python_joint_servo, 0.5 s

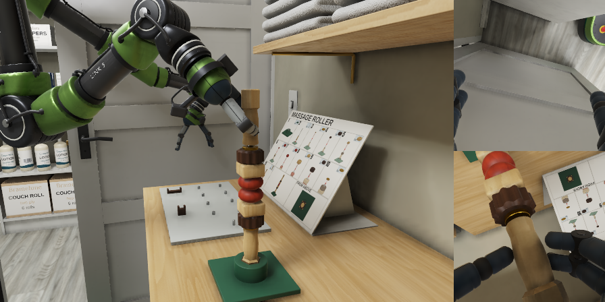R joints 45 -3 128 -11 -82 -99, 445 -516 291, 70 -2 -72, 29 92 26, 28, tips 0 -23 128, 12 23 131, -12 22 131. L joints 2 48 28 -1 -116 -2, 635 242 108, 0 0 -100, -100 0 0, 126, tips 0 75 145, 12 -74 147, -12 -74 147. Torso joints 816. Base. Camera 141 -995 378, 45 87 -22, 89 -46 -1
right.servo_j([0.782, -0.047, 2.238, -0.189, -1.437, -1.732])
right.gripper.move(0.028)
right.move_thumb(0.000, -0.023, 0.128)
right.move_index(0.012, 0.023, 0.131)
right.move_middle(-0.012, 0.022, 0.131)
left.servo_j([0.033, 0.833, 0.485, -0.024, -2.017, -0.038])
left.gripper.move(0.126)
left.move_thumb(0.000, 0.075, 0.145)
left.move_index(0.012, -0.074, 0.147)
left.move_middle(-0.012, -0.074, 0.147)
torso.move(0.816)
base.move(0.000, 0.000, 0.000)

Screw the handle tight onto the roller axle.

right.servo_j([1.026, 0.286, 1.817, 0.721, -1.673, -2.868])
right.move_thumb(0.000, -0.023, 0.129)
right.move_middle(-0.012, 0.023, 0.131)
left.servo_j([0.033, 0.833, 0.487, -0.025, -2.017, -0.038])
